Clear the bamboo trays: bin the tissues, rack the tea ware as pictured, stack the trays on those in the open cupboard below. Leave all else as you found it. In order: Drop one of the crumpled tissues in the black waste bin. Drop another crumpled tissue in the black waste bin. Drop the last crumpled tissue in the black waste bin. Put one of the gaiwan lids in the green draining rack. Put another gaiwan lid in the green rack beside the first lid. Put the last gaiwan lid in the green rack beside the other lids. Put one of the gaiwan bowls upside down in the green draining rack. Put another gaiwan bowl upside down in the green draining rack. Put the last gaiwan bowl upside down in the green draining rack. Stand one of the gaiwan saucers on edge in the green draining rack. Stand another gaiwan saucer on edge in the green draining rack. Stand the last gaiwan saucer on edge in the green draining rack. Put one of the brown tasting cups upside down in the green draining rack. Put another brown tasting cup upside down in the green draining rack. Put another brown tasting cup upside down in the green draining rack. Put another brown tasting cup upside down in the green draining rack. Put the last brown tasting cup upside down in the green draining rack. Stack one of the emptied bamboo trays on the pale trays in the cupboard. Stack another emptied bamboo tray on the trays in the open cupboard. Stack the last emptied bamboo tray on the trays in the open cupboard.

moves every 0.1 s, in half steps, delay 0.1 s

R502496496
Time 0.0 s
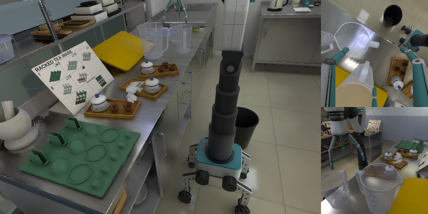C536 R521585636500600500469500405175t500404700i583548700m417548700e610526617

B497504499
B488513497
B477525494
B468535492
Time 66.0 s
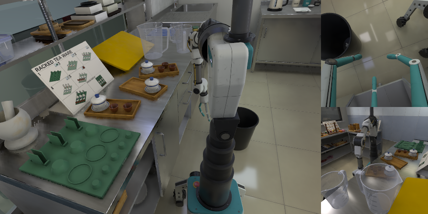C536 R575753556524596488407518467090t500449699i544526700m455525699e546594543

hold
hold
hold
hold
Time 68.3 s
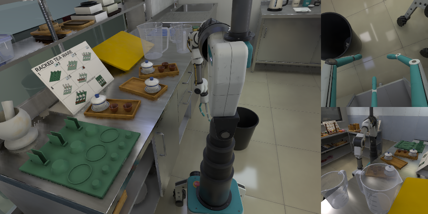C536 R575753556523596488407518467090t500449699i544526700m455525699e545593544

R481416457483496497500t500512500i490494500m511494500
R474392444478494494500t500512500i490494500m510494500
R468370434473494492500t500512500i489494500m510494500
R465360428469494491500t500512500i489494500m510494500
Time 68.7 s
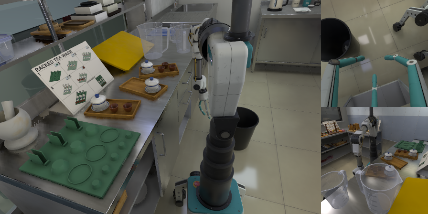C536 R573743551525595481408517464068t500460699i536520700m465520699e549582547

R465354426468494492500t500502500i497498500m503498500
R461356424466492494500t500506499i491495498m509495498
R458356424468492492500t500503500i497498500m503498500
R454358425469492494500i495498499m504498499e558432489
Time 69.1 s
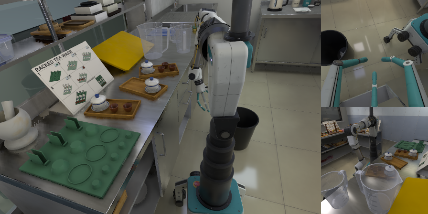C536 R567719538530589467410515458050t500468699i527515699m473516699e560563548

R448360425469494494500t500507499i492496498m507496499e558444486
R445362425470494495500t500501500i498499500m501499500e550456486
R439364425472494494500t500499500i502501501m498501501
R435366426473494495500i505503502
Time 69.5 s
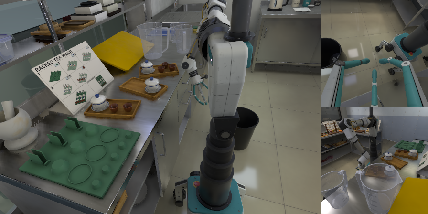C536 R559696526535582454413510452032t500476698i518511698m481511698e570552546

R429368426476494495500
R424372426477492497500
R418374426480492500500
R411378427482492501500
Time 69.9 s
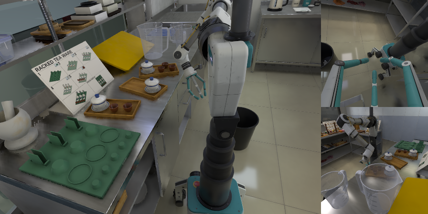C536 R548673514539575446415506447042t500473699i523514700m476514699e576545543

R404380429484494501500e497514503
R398384428486494503500e486524508
R391388430489494503500e471532514
R386394432491494505500e456536517
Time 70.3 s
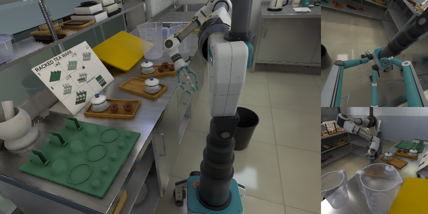C536 R533653502541571443418501443042t500473699i523514700m476514699e577546543

R378400434494494506500e443542521
R373406436498494507500
R368412440501496510500
R363418443505496511500
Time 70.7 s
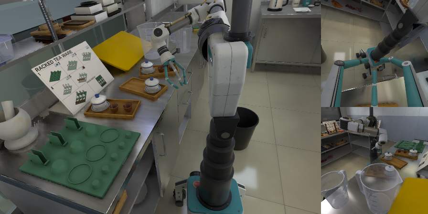C536 R513637492541571443420497439042t500473699i523514700m476514699e569552546

R360426446510496513500
R357434449512496516500
R353442453515496516500
R350448456518498519500e360538490
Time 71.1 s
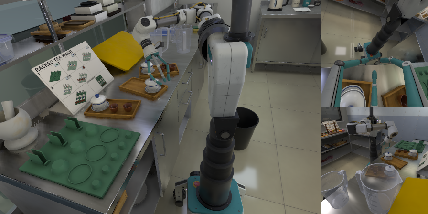C536 R490624484537577448423495437042t500473699i523514700m476514699e549561549

R347458458521498519500e352530478
R345464463525498520500
R342472465526498522500
R342480468531500523500
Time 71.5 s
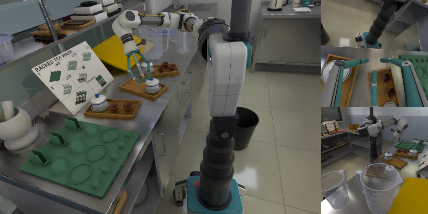C536 R463618478530585458424494435042t500473699i523514700m476514699e524567546

R342486471532500525500
R342492474535500525500
R342500477536500526500e384494431
R345506480536500526500e394474430
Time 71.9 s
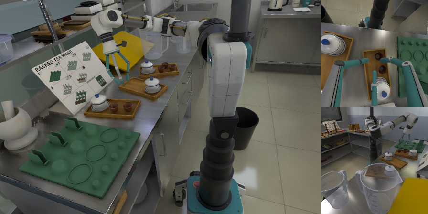C536 R436616474519595474425496433042t500473699i523514700m476514699e500569536

R359508483535500525500e412470434
R376508486531502523500e424474437
R407506489524502519500
R436506494517500515500
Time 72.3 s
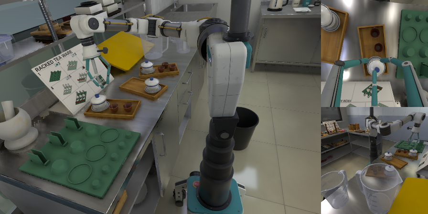C536 R410617472507599492426500433042t500473699i523514700m476514699e482565524

R468502498
R486500500506500506500
hold
R501498499
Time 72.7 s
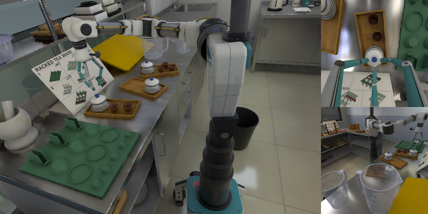C536 R401618472501600500426500433042t500473699i523514700m476514699e478564519

hold
hold
hold
R501516499
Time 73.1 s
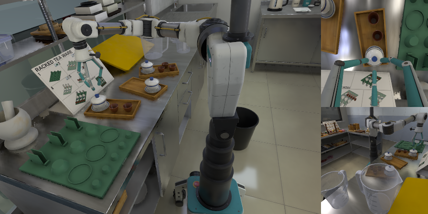C536 R401618472500600500425500433042t500473699i523514700m476514699e478564520

R501534499
R501554499
R501560499
R501554499
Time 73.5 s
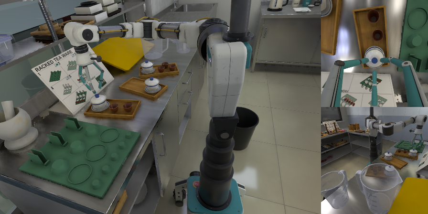C536 R401624472500600500425500433042t500473699i523514700m476514699e478566520

R503544497t500502501i497498500m502499501
R501526499t500507501i492495500m507496501
R502514496t500511500i489494500m510494500
R502504496t500513500i490494500m512493500
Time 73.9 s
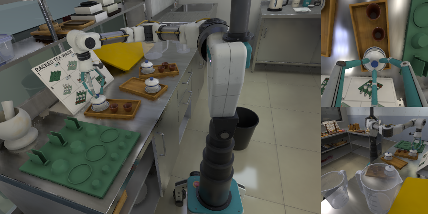C536 R401632472500600500425500433032t500477700i518511700m480511700e479570520

R503502497t500504499i495497498m506497498
Rt500506497i492495496m508495496
R501500499t500506497i491494496m509495496
hold
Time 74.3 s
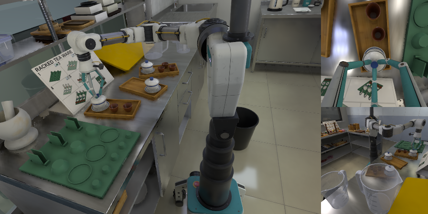C536 R401632472500600500425500433019t500484699i513508699m486508699e479571520

R501490499
R503480497t500506498
R503474497t500507498i491494497
Rm509495497
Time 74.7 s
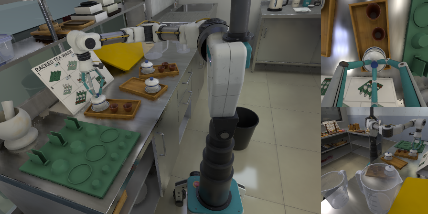C536 R401631472500600500425500433019t500484699i513508699m487508699e479571520

Ri490494496
Rt500508498i488493496m510494496
Rt500509497i487493495m512493495
hold
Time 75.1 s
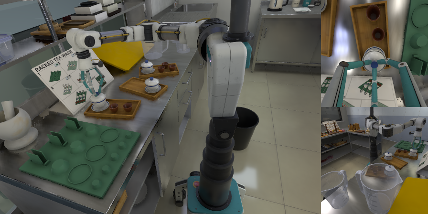C536 R401629472500600500425500433018t500484699i513508699m486508699e479570520

hold
Ri488492495
R500502497
R500506497500498500500
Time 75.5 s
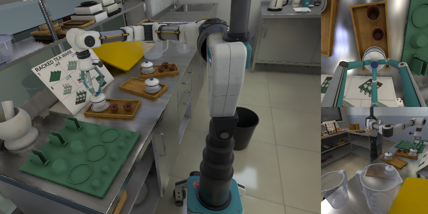C536 R401629472500600500425500433018t500484698i513508699m487508699e479570520

R500512497
R501512499
R501508499500500500500
Rt500507498i491494497m509495497
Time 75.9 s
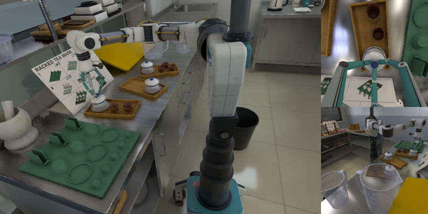C536 R401632472500600500426500433018t500484698i513508699m487508699e478571520

R503500497t500502499i497498499m503498499
R503498497t500499500i501500500m499500500
Rt500499500i501501500m499501500
Rt500498500i502501500m498501500
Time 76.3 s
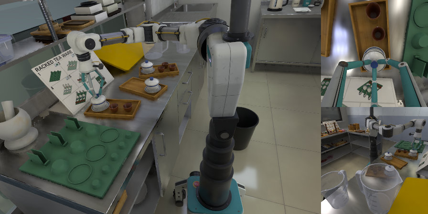C536 R401632472500600500426500433021t500483699i514508699m485508699e479571520

Rt500498500i502501500m498501500
Rt500497500i502501500m498501500
Ri503502500m497502500
hold
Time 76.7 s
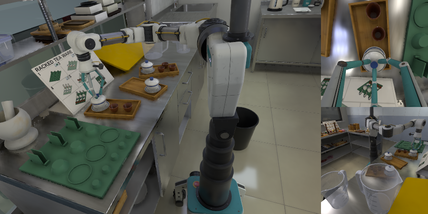C536 R401632472500600500426500433026t500480699i517510699m483509699e479571520

Rt500499500i502501500
Rt500499501m499501500
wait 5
Rt500503500i498499500m502499500
Rt500509500i493496500m507496500
R501496499t500505500i491495500m509495500
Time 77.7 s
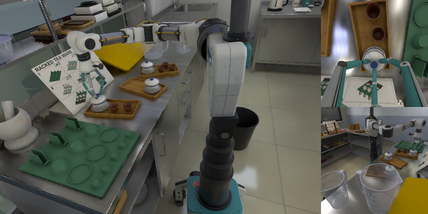C536 R401632472500600500426500433029t500480700i518510699m482511699e479571520

Rt500506500i496498500m504498500
Rt500503499
Rt500508497i493496497m506496497
Rt500511496i487492495m512492495
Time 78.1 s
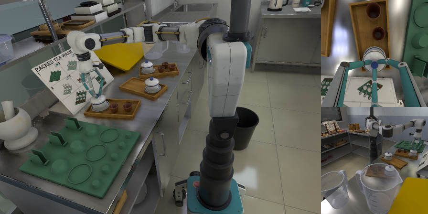C536 R401632472500600500426500433020t500485700i514509700m485509700e479571520

Rt500511496i486491494m514491494
hold
R503496497
hold
Rm514492495
hold
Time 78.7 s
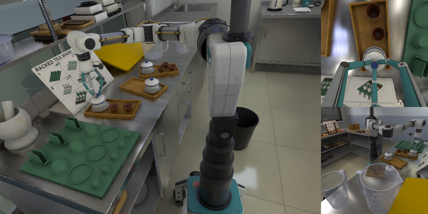C536 R401632472500600500426500433018t500486699i513508699m486508699e479571520

R503492497
R503488497
R502482496
R500480497
R500484497
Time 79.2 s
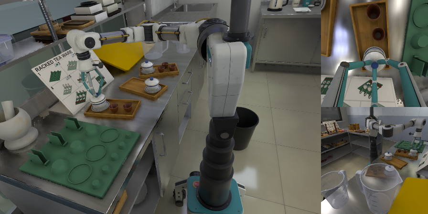C536 R401630472500600500426500433018t500486699i513508699m486508699e479571520

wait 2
R503496497
hold
Ri486493495
hold
R501494499
